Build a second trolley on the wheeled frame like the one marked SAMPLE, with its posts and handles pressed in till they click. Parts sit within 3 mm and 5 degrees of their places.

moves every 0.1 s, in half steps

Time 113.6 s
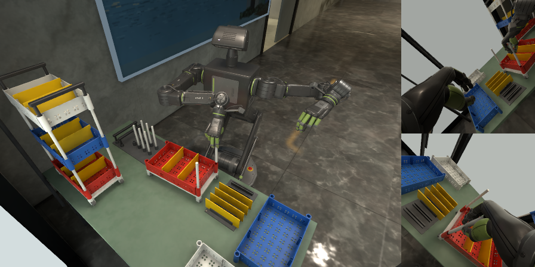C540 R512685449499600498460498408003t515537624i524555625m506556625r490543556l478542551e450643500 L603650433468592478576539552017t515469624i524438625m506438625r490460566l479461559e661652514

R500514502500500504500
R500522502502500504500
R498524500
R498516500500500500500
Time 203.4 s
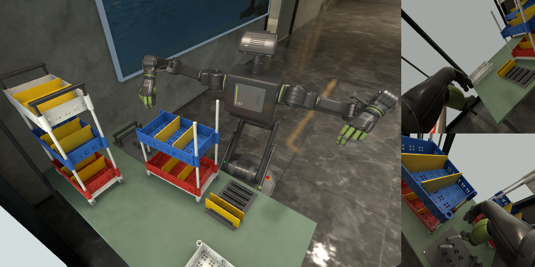C540 R427661502500600501475501403025t515527624i524567626m507567625r490540566l479539559e451643588 L634649411468592478576539553016t515469624i524437626m506438625r490459566l479461560e689665482

R454606543500512500500e543510560
R460608541500510500500
R469606533500506500500
R479602526
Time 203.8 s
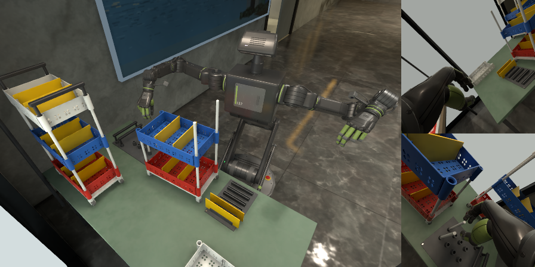C540 R420681510501600501469501405025t515527624i524567626m507567625r490540566l479539559e459643599 L634649410468592478576539553016t515469624i524437626m506438625r490459566l479461560e689665482

R490584515
R494566505
R498538500
hold
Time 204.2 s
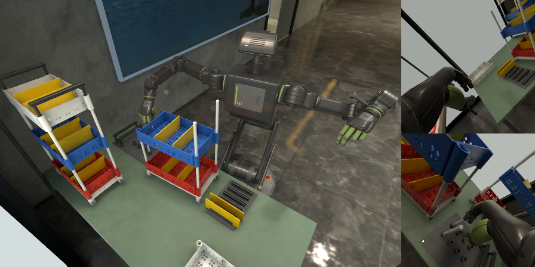C540 R419696512501600500469501405025t515527624i524567626m507567625r490540566l479539559e461643600 L634649410468592478576539553016t515469624i524437626m506438625r490459566l479461560e689665482

hold
hold
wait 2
R499500494
R501500494
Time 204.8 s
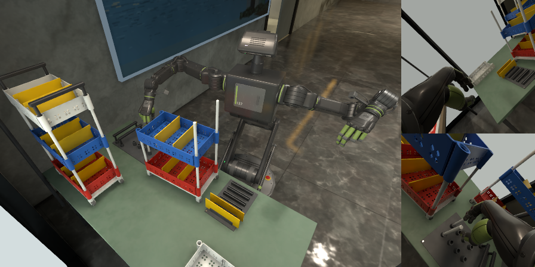C540 R419696512501600500469501405025t515527624i524567626m507567625r490540566l479539559e461643600 L634649410468592478576539553016t515469624i524437626m506438625r490459566l479461560e689665482

hold
hold
hold
R500526500
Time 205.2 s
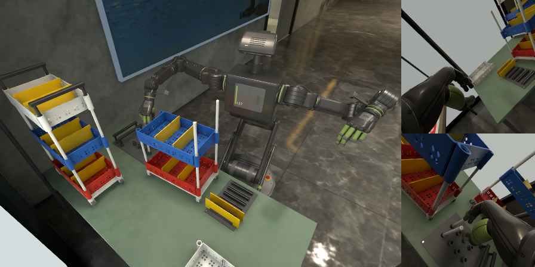C540 R419696512500600500469500405025t515527624i524567626m507567625r490540566l479539559e461643600 L634649410468592478576539553016t515469624i524437626m506438625r490459566l479461560e689665482

R502554500500502502500e500506502
R502572500
R500578498
R498576498
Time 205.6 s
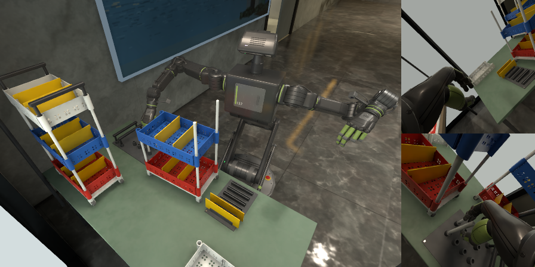C540 R419712512500600501468500405025t515527624i524567626m507567625r490540566l479539559e460643599 L634649410468592478576539553016t515469624i524437626m506438625r490459566l479461560e689665482

R500562498
R500534500
hold
R500500498
hold
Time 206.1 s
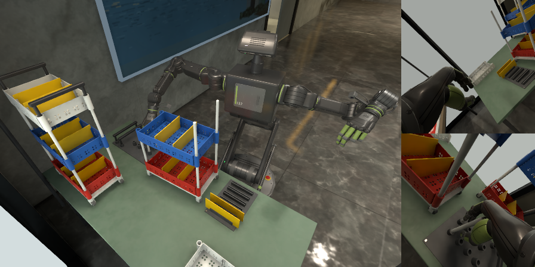C540 R419718512500600500468500405025t515527624i524567626m507567625r490540566l479539559e458643597 L634649411468592478576539553016t515469624i524437626m506438625r490459566l479461560e689665482

Rt500505500i500494500m500495500
R498500498
Rt500505500i500494500m500495500
R500502498502498498500t500505500i500494500m500495500
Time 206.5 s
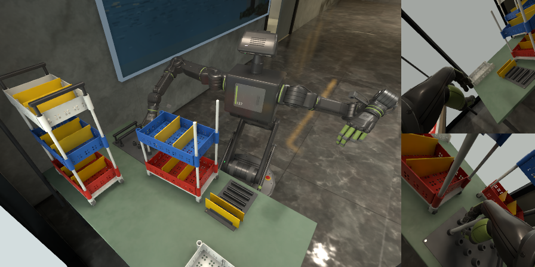C540 R419718512500600500468500405016t515531624i524561626m507562625r490540566l479539559e458643597 L634649410468592478576539553016t515469624i524437626m506438625r490459566l479461560e689665482

R500502498t500504500i500494500m500495500
R498502498500500500500t500504500i500494500m500495500
R498502498t500505500i500493500m500495500
R500502498t499500500i500495500m500499500
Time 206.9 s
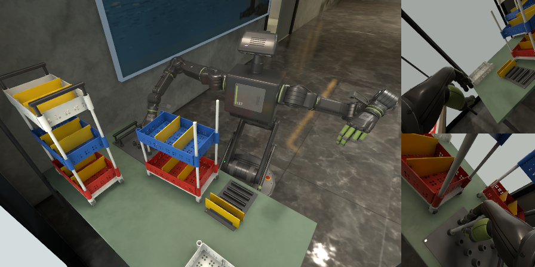C540 R419719512500600501469501405006t515535625i524555626m507557626r490540566l479539559e457643597 L634649410468592478576539553016t515469624i524437626m506438625r490459566l479461560e689665482

Rt500505498i499497498m500498498
R500490500t501509497i498497498m499497498r500501498l500501498
R500472500t501513496i498498498m499495498r500500497l501500497
R500450498t501508498i499498499m500497499
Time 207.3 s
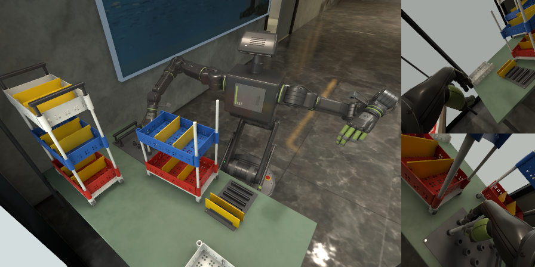C540 R419715512500600501469501405004t515537624i523554626m506557625r490540564l479539557e458643597 L634649410468592478576539553016t515469624i524437626m506438625r490459566l479461560e689665482

R500434498t500506498r500500497l501501497
R498414496500504500500m500496498r500500497l501500497e514504515
R495394494500508500500
R493380491500510500500r500500497l500500498
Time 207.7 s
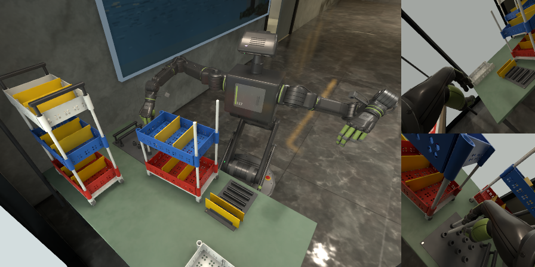C540 R419695511500600500465500406004t515537624i524554626m506557625r490540561l479539554e461643600 L634649411468592478576539553016t515469624i524437626m506438625r490459566l479461560e689665481

R489374489500510500500t500508497i499496498m500495498l500500498
R486374481500510500500t500509497r500501497
R483374476500512498500i499496498l500501498
R481376470500512500500
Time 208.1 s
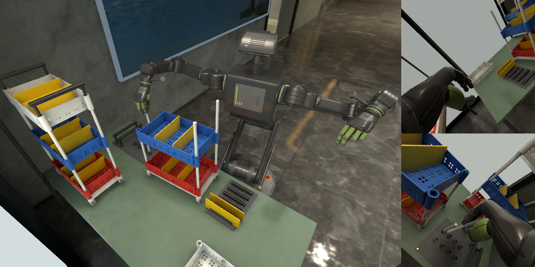C540 R416668507500600500457500409004t515537624i523553625m507557625r490540558l479540552e456643595 L634649410468592478576539553016t515469624i524437626m506438625r490459566l479461560e689665481

R480376464500510500500r500501499
R479380456500510500500m499494497l500501499
R478382448500510500500
R481388438500510500500r499501499e451474381
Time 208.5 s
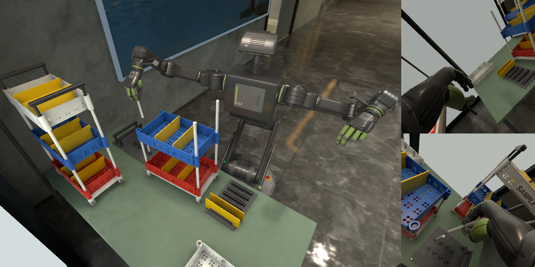C540 R411642498500600499451499413003t515537624i523553625m506557625r490541557l478541551e445642577 L634649410468592478576539553016t515469624i524437626m506438625r490459566l479461560e689665481

R484394425500510500500e463458379
R491404413502512502500
R499420400502512502500m500495498r500502499l500501500
R512444388500510502500
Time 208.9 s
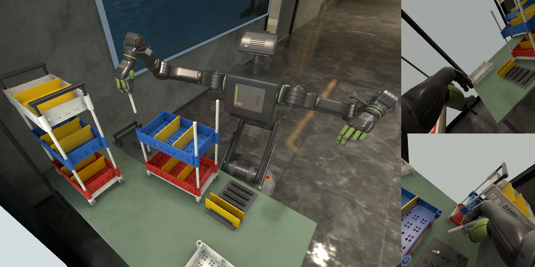C540 R410623478500600499444500417003t515537624i523553625m506557625r490543556l478542551e439631550 L634649410468592478576539553016t515469624i524437626m506438625r490459566l479461560e689665481

R524470385500510502500
R529500396500510502500
R529522418498508502500
R521540453
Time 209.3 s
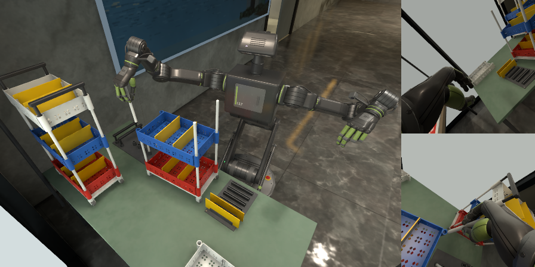C540 R417625458499600500439499421003t515537624i523553625m506557625r490543556l478542551e441627533 L634650410468592478576539553016t515469624i524437626m506438625r490459566l479461560e689665481

R510544481498502500500
R500530498
R498512500
R500502500500500500500
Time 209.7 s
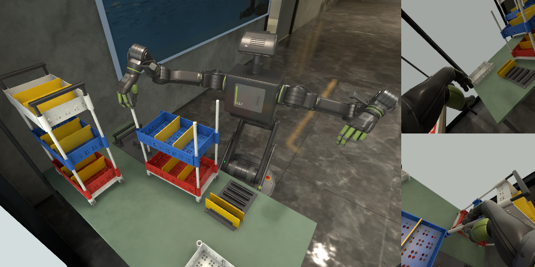C540 R417630457499600499439499421003t515537624i523553625m506557625r490543556l478542551e440631534 L634649410468592478576539553016t515469624i524437626m506438625r490459566l479461560e689665481

hold
hold
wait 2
Rt500509497i500497499m500494497
R498498502
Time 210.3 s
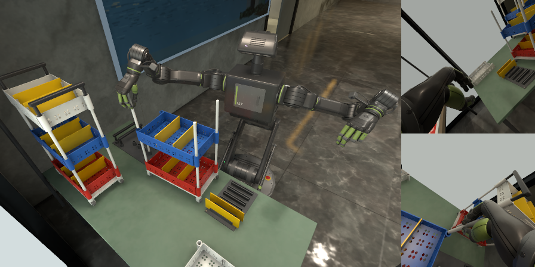C540 R418630457499600499439499421003t515537624i524553625m506557625r490543556l478542551e440631534 L634650410468592478576539553016t515469624i524437626m506438625r490459566l479461560e689665481

R498498504
hold
hold
hold
R500508500502500504500
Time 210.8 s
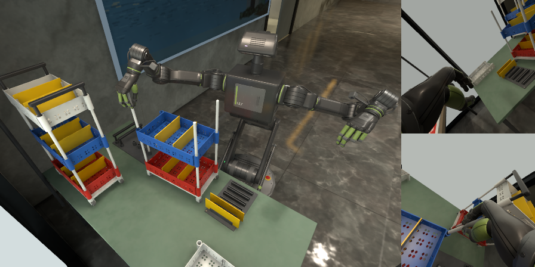C540 R417630458499600499439499421003t515537624i524553625m506557625r490543556l478542551e440631534 L634650410468592478576539553016t515469624i524437626m506438625r490459566l479461560e689665481

R502516500505500506500
R502516500
R500512500
R498514500
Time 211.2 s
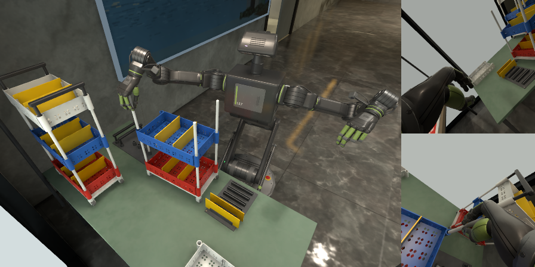C540 R418633458496600501439499421003t515537624i524553625m506557625r490543556l478542551e439632535 L634650410468592478576539553016t515469624i524437626m506438625r490459566l479461560e689665481

R500516500
R500510500
hold
hold
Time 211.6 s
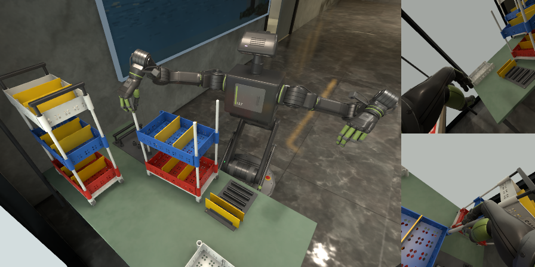C540 R418635458497600501439499421003t515537624i524553625m506557625r490543556l478542551e439633536 L634650410468592478576539553016t515469624i524437626m506438625r490459566l479461560e689665481

R498510500
R498522498
R498526498
R498524500e498506516
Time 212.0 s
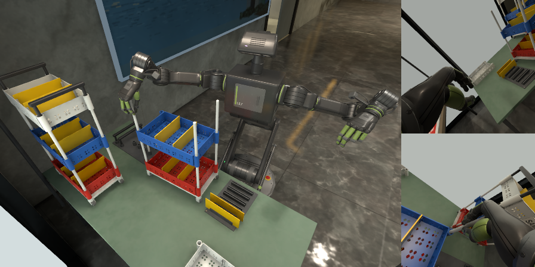C540 R418638457496600501439498421003t515537624i524553625m506557624r490543556l478542551e439635537 L634650410468592478576539553016t515469624i524437626m506438625r490459566l479461560e689665481

R498532500
R496538498t499509497i499499500
R494542497502502500500
R494538497
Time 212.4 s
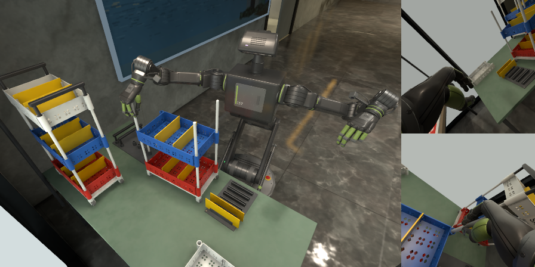C540 R418642457496600500438497421003t515536624i523552625m506556624r490543556l478542551e438636540 L635650410468592478576539553016t515469624i524437626m506438625r490459566l479461560e689665482

R494534499t501510497i499497499m500496499
hold
hold
hold
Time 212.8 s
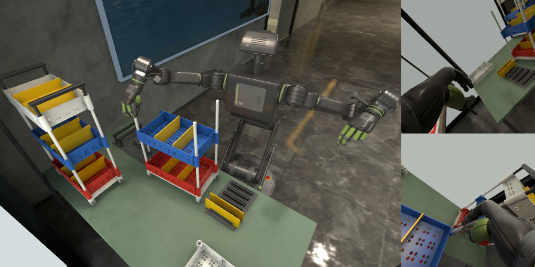C540 R418643457495600500438497422003t516536624i523551625m506556624r490543556l478542551e438637540 L635650410468592478576539553016t515469624i524437626m506438625r490459566l479461560e689665482

hold
R494532499
hold
hold
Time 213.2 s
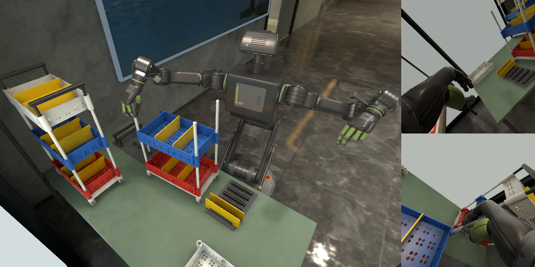C540 R418643457495600499438497422003t516536624i523551625m506556624r490543556l478542551e438637540 L635650410468592478576539553016t515469624i524437626m506438625r490459566l479461560e689665482

hold
hold
R494526499t500506498i500498499m500498499
R494520499t500501500i500499500m500499500
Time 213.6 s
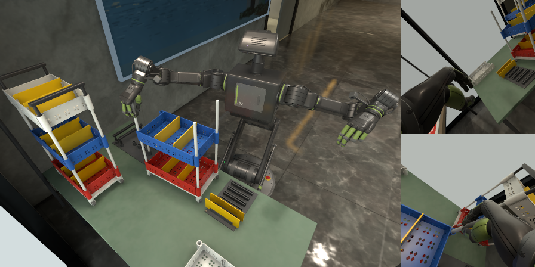C540 R418642457496600500438497422003t516535624i523551624m506556624r490543556l478542551e438637539 L635650410468592478576539553016t515469624i524437626m506438625r490459566l479461560e689665482

R494514499t500498500i500502500m500502500
R496508500t500496500i500505500m500504500
R496502500t500492500i500514500m500510500r500499502l500499501
R498492500t499491500i500516500m500510501r500498504l500498504
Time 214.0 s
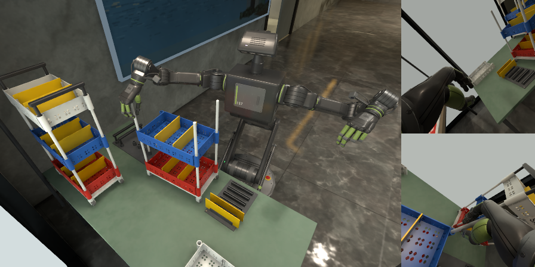C540 R417642457496600501438498422016t516530624i524560625m506562624r490543557l478542551e438636539 L634650410468592478576539553016t515469624i524437626m506438625r490459566l479461560e689665482

R498470500t499495500i500511500m500507501r500496505l501498506
R500444500i500504501r500498506l501499503
R500422500t500501500r500500504l500500502
R500408500r500500504l500500502
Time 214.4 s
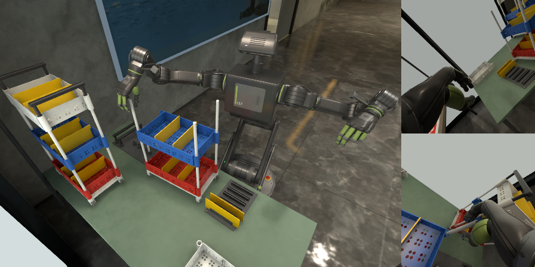C540 R417632457496600501438498422026t515526624i524567625m506567625r490540562l478540556e440631534 L634649410468592478576539553016t515469624i524437626m506438625r490459566l479461560e689665482

R500400500r500500502
R500402500r500500502
R500414500r500500502l500500501e527436469
R500432502
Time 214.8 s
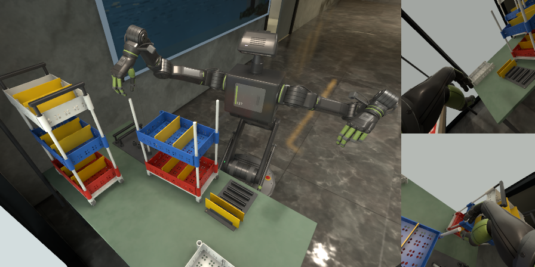C540 R417610457496600501438499421025t515527624i523567626m506567625r490540566l478540558e445618526 L634650410468592478576539553016t515469624i524437626m506438625r490459566l479461560e689665482

R498460502l501500501
hold
hold
R498500500l500499501
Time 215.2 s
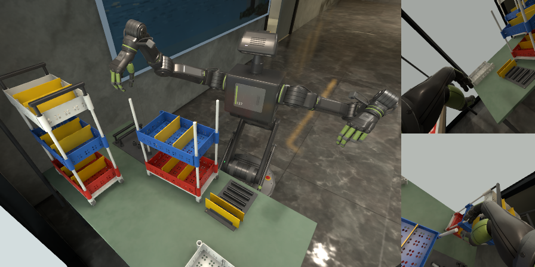C540 R417607457496600501438498421025t515527624i523567626m506567625r490540566l479540559e447614524 L634650410468592478576539553016t515469624i524437626m506438625r490459566l479461560e689665482

B500500499
B500500492
B500500478
R498500502 B500499462
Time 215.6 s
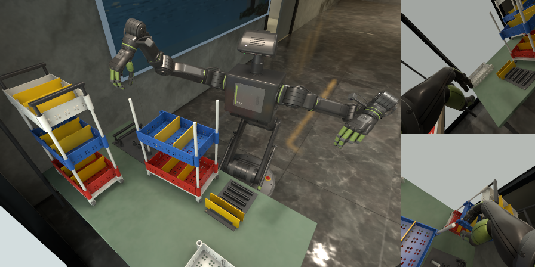C540 R416607461496600501436498423025t515527624i523567626m506567625r490540566l478539559e447614528 L631650408467592479577539551016t515469624i524437626m506438625r490459566l479461560e688665478

B500499448
B499499438
B499499431
B499499428
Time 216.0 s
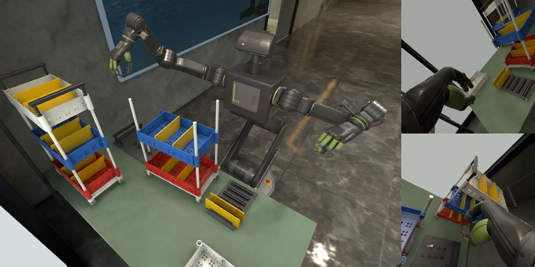C540 R406607490496600502423498436025t515527624i523567626m506567625r490540566l478539559e448614550 L609650400464592485585539536016t515469624i524437626m506438625r490459566l479461560e677665459

B500499430
B500499435
B500499445
B499499457
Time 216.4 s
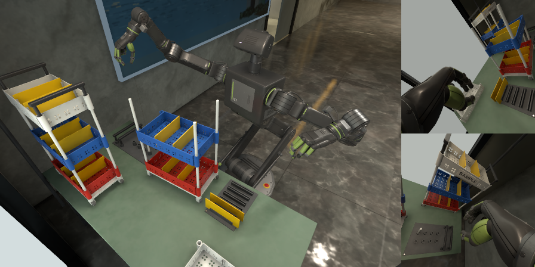C540 R402607522497600502412498452025t515527624i523567626m506567625r490540566l478539559e455614573 L584650395462592492590539519016t515469624i524437626m506438625r490459566l479461560e662665440

B500499472
B500500487
hold
hold
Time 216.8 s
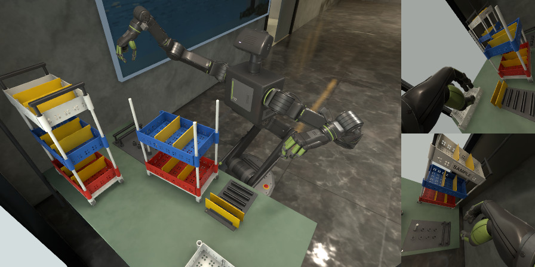C540 R402607531497600502410498456025t515527624i523567626m506567625r490540566l478539559e458615579 L577650395462592494591539515016t515469624i524437626m506438625r490459566l479461560e657665435

hold
hold
hold
R501526490500492500500
R506556477500484500500
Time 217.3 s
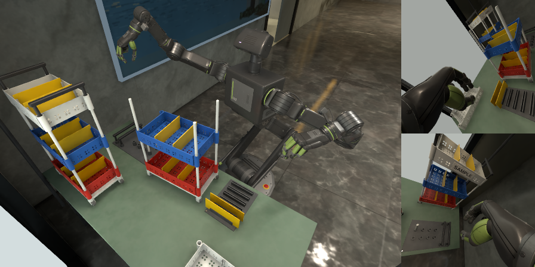C540 R402609530497600502411498454025t515527624i523567626m506567625r490540566l478539559e457616580 L577650395462592494591539515016t515469624i524437626m506438625r490459566l479461560e657665435

R507584469500478498500
R508600463500474498500
R509612457500470498500
R511616453498468496500e495566527
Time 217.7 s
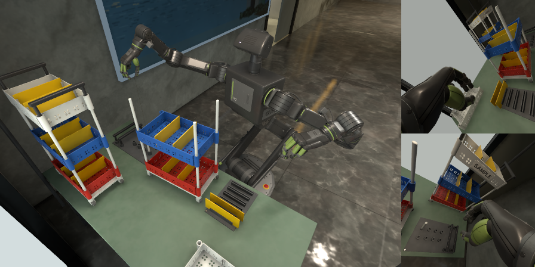C540 R404629522497600502421499439025t515527624i523567626m506567625r490540566l478539559e454630585 L577650395462592494591539515016t515469624i524437626m506438625r490459566l479461560e657665435

R513618452498468496500e496558521
R513618452500468498500e498554514
R511618453500466498500
R511618453500466498500
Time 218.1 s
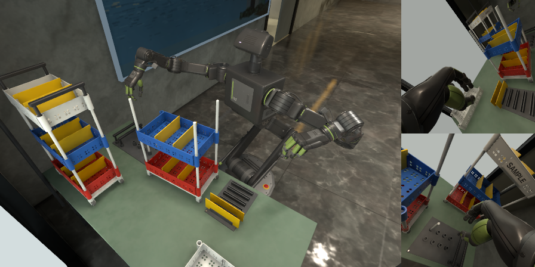C540 R407655512498600502438500421025t515527624i523567626m506567625r490540566l478539559e454642589 L577649395462592494591539515016t515469624i524437626m506438625r490459566l479461560e657665435

R509618457498468498500
R509618457498468498500
R508614463500470498500
R507608471500472498500
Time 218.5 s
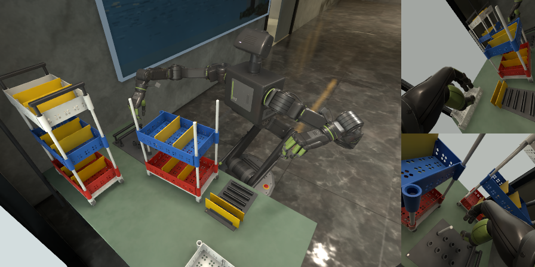C540 R409680503500600501459501409025t515527624i523567626m506567625r490540566l478539559e454654587 L577650395462592494591539515016t515469624i524437626m506438625r490459566l479461560e657665435

R504590483500480498500e504532496
R501572492500488498500
R500538498
R500512502498498500500
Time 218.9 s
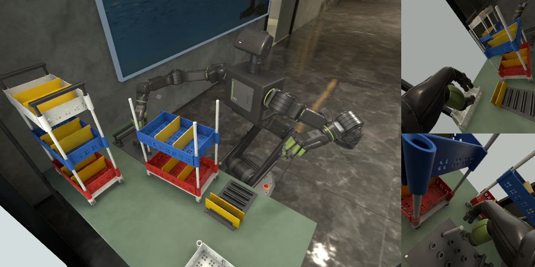C540 R410696500501600501469501405025t515527624i523567626m506567625r490540566l478539559e454659586 L577650395462592494591539515016t515469624i524437626m506438625r490459566l479461560e657665435

hold
hold
R500524500
R500554500
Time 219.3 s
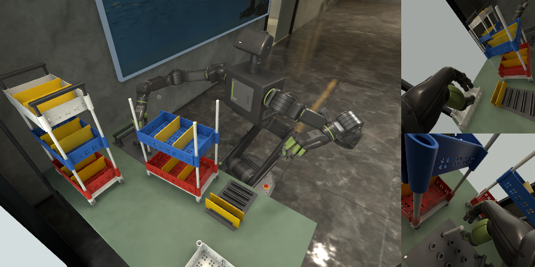C540 R410697500500600500469500405025t515527624i523567626m506567625r490540566l478539559e454660586 L577650395462592494591539515016t515469624i524437626m506438625r490459566l479461560e657665435

R500576502502500502500
R500578502
R500572500
R500560500
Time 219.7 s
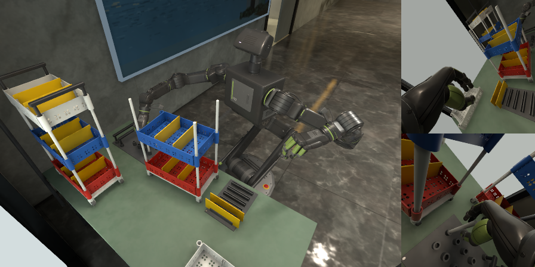C540 R410714500500600501469501405025t515527624i523567626m506567625r490540566l478539559e456667586 L577650395462592494591539515016t515469624i524437626m506438625r490459566l479461560e657665435

R500534500
R500512500
hold
hold
R500500502498500498500t500504501i500494500m500496501
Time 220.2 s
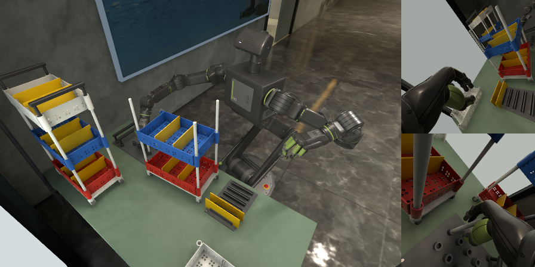C540 R410718500500600501469501405025t515527624i523567626m506567625r490540566l478539559e457669586 L577650395462592494591539515016t515469624i524437626m506438625r490459566l479461560e657665435

R500502502
Rt500505500i500494500m500496500
R498502502t500506500i500494500m500494500
Rt500506500i500494500m500494500
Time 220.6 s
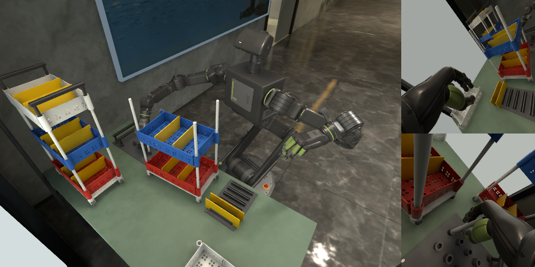C540 R410719500500600500469500405014t515532625i524560626m506562625r490540566l478539559e457669586 L577650395462592494591539515016t515469624i524437626m506438625r490459566l479461560e657665435

R500502500t500505500i500494500m500495500
R500502500t500506500i500494500m500494500
R500500500t500501499i500494499m500497499
R500488502t500506498i499497499r500500499
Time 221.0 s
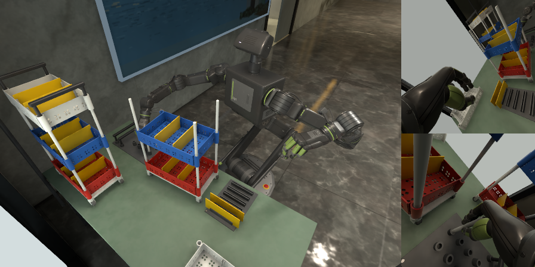C540 R410719500500600500469500405005t515535625i524554626m506557626r490540566l478539559e457669586 L577650395462592494591539515016t515469624i524437626m506438625r490459566l479461560e657665435

R500474502t501511496i499497498m500497497r500500497l501501498
R498456500t501515495i499497498m500496497
R500442500t501513496m500495498r500500497l501501497e492472503
R498424502500502500500i499494498m499493498r500500497
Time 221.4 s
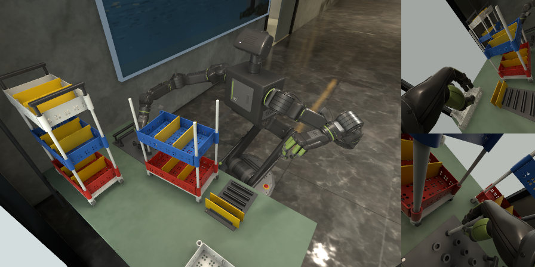C540 R410711500500600500469500405003t515538624i524554625m506558625r490540564l479540557e456666587 L577650395462592494591539515016t515469624i524437626m506438625r490459566l479461560e657665435

R494408505r500500497l500500498
R494392503500504500500i498494498m499493497r500500497l500500498
R496382502
R502378502500504500500m500493496r500500497l500501498
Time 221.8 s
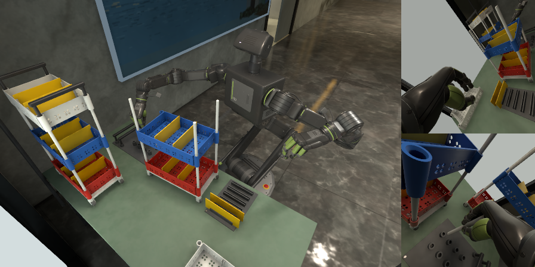C540 R409689501500600500467500406002t515538624i524553625m505557626r490540560l479540555e454657586 L577650395462592494591539515016t515469624i524437626m506438625r490459566l479461560e657665435

R504378500e490448485
R510378499498502500500e493446487
R516380500498504500500r500501498l500501498
R524382497
